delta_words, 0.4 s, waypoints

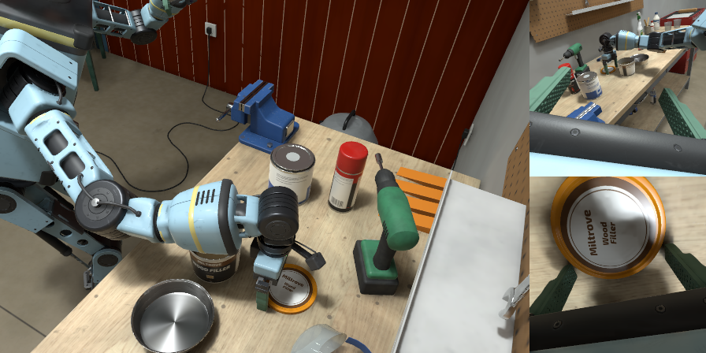R 55 744 502, 1 100 2, -33 3 -94, 110. L -185 437 1175, 22 7 -97, -90 40 -17, 110. Camera 1658, 4 67 74, 100 -5 0

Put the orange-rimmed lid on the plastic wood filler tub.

R down 2 tipaway 0 close 3
